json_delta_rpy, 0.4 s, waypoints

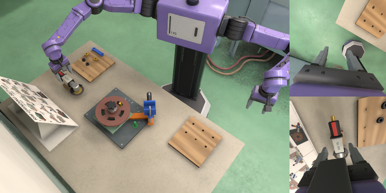R 549 -549 933, 0 0 -100, -96 28 0, 69. L 401 451 1022, 0 0 -100, 1 -100 0, 59. Base. Camera 1121 276 1965, -50 -28 -82, -43 90 -4

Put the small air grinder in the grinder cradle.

{"right": {"position": {"x": 0.1, "y": 4.4, "z": -33.8}, "rotation": {"roll": 0.0, "pitch": 0.0, "yaw": 0.5}, "grip": 0.53}, "left": {"position": {"x": 0.0, "y": 0.1, "z": 0.0}}}
